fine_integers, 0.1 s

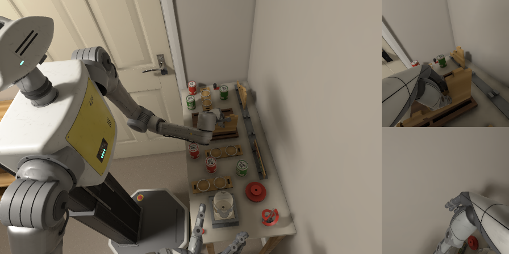R 476 -258 1266, 54 84 1, 78 -49 -39, 104, tips 9 -10 133, 25 112 135, 7 113 135, -11 113 131. L 524 318 912, 32 3 -95, 3 -100 -2, 4, tips 17 -42 135, 26 -62 136, 7 -62 134, -11 -72 131. Base. Camera 464 -420 1894, -8 60 -80, 99 0 -11
47615,-25760,126577,-16565,-5182,-13401,10370,876,-994,13308,2490,11225,13492,653,11269,13534,-1139,11309,13134,52388,31758,91217,-30768,-417,-4988,368,1711,-4216,13466,2615,-6243,13552,731,-6166,13395,-1118,-7188,13131,0,0,0

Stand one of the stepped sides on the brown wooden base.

47620,-25705,126590,-16569,-5186,-13400,10370,877,-993,13308,2491,11221,13493,655,11266,13535,-1140,11305,13136,52432,31766,90657,-30792,-375,-4953,0,2102,-6269,12675,2439,-5396,13245,623,-5136,12842,-1120,-7184,13134,-2,-5,-5
